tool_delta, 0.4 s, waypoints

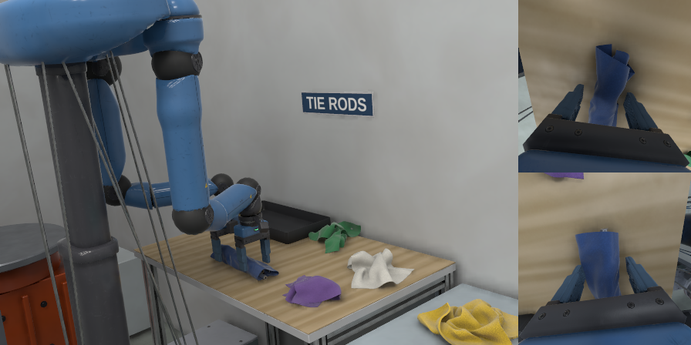R -73 647 1697, 0 100 0, -80 0 -60, 74. L -156 653 1809, 0 100 0, 80 0 60, 74. Base. Camera 1544, -2 22 98, 100 9 0

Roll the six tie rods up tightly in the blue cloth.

R527498475500485500506 L500500500 B500500500
